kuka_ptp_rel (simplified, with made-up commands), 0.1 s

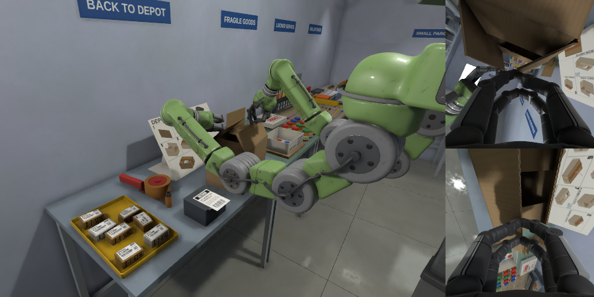R joints -14 19 71 45 44 -139 43, 648 -91 281, 46 -3 -89, 84 34 42, 0, tips 18 -3 145, 18 6 146, -18 6 146, -18 -6 146. L joints 11 38 28 51 112 -124 -87, 678 82 281, 19 -90 -40, 86 35 -37, 0, tips 17 -3 142, 18 -9 149, -18 -4 145, -18 5 145. Torso joints 653. Base. Camera -86 664 614, 71 -56 -41, -61 -79 3

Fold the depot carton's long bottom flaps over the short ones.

R: PTP_REL {A1 -0.09, A2 0.84, A3 -1.43, A4 -0.15, A5 -0.96, A6 1.36, A7 -0.76}
L: PTP_REL {A1 -0.15, A2 -2.29, A3 1.14, A4 2.07, A5 -0.48, A6 0.45, A7 0.64}
